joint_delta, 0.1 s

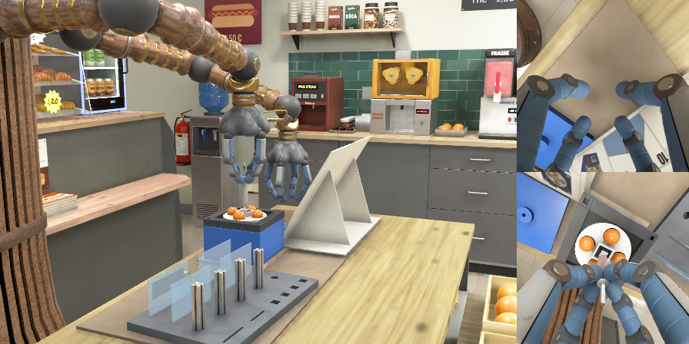R joints 29 91 -104 103 88 -75 -163, 646 -50 221, 0 0 -100, -55 -84 0, 10, tips 0 -15 178, 15 0 178, 0 15 179, -15 0 178. L joints 51 77 -106 86 77 -73 -66, 721 332 87, 0 0 -100, 27 96 -1, 54, tips 0 36 179, 37 0 179, 0 -37 179, -36 0 179. Torso joints 516. Base. Camera 890 -1460 493, -14 97 -18, 99 14 -1

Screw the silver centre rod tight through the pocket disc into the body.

R498498496500492501504490t500519488i472500482m500472481r528501481 L500500500500500500500501t500501500i501500499m500500500r500500500 B500500500
